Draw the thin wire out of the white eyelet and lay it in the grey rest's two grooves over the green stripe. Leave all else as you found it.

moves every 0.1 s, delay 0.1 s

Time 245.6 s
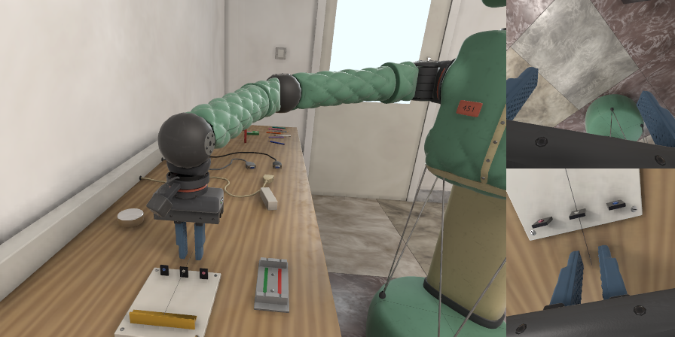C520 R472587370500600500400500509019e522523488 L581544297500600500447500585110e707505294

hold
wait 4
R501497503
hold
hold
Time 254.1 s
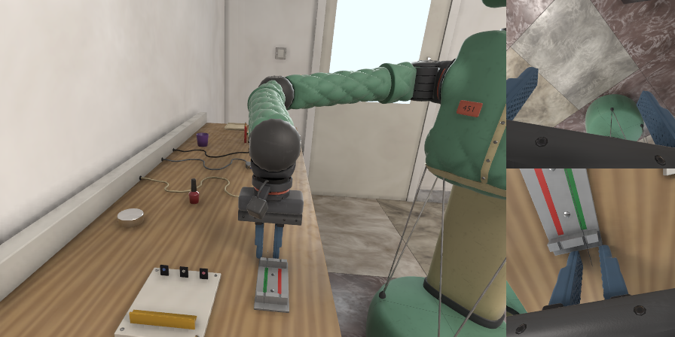C520 R508588374500600500400500509026e518525501 L581544297500600500447500585110e707505294

R500486506500500500516
R501479510e499491503
R501470515499500500520
R501464520
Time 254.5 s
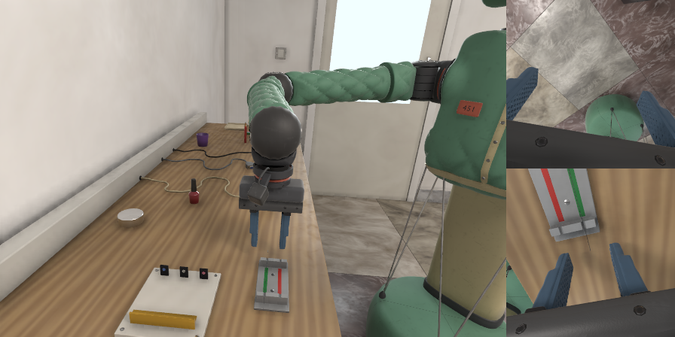C520 R508580378500600500400500509062e517520505 L581544297500600500447500585110e707505294

R502465522500500500513
R502470520
R501477514500500500505
R501485509 L500499501
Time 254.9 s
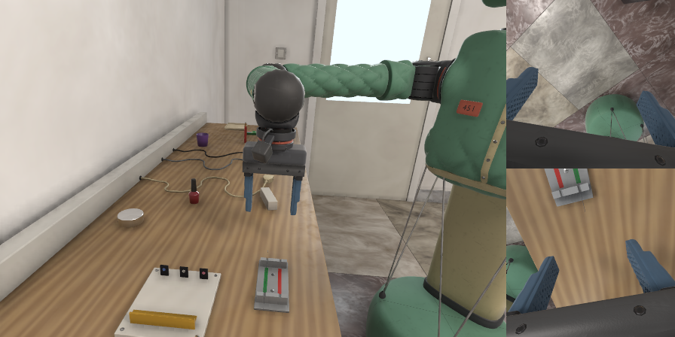C520 R509568385499600500400499509080e516516512 L581544297500600500447500585110e707505294

R500491506
R500496504
hold
hold
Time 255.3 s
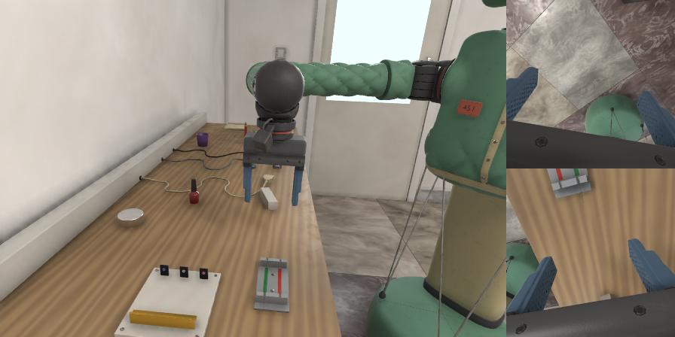C520 R509565387500600500400500509080e516514514 L581544297500600500447500585110e707505294

hold
hold
hold
hold
